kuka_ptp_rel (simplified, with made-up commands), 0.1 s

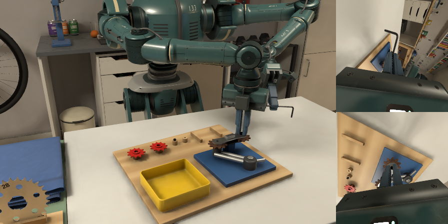R joints 84 -3 -84 50 -98 91 -84, 556 32 887, 0 0 -100, 69 72 0, 7. L joints 104 57 -126 126 9 -40 4, 515 160 926, 80 -35 -49, 45 -19 87, 3. Torso joints 347. Base. Camera 1187 -393 1271, -87 29 -41, 32 95 -1

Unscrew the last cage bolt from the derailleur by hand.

R: PTP_REL {A1 0.23, A2 -0.02, A3 -0.50, A4 0.00, A5 0.41, A6 -0.17, A7 -12.92}
R: GRIP(0.0)
L: GRIP(0.4)
